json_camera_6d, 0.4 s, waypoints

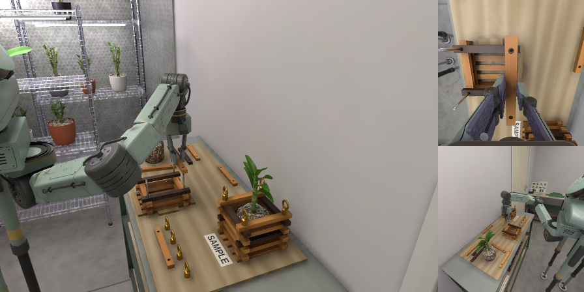R -138 38 1052, -2 91 41, 92 -14 36, 17. Base. Camera 1454, 2 -91 -41
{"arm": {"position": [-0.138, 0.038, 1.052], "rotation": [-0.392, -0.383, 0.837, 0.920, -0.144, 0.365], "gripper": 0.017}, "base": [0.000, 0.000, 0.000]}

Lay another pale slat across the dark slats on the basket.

{"arm": {"position": [-0.137, 0.044, 1.055], "rotation": [-0.392, -0.383, 0.837, 0.920, -0.145, 0.364], "gripper": 0.009}, "base": [0.000, 0.000, 0.000]}
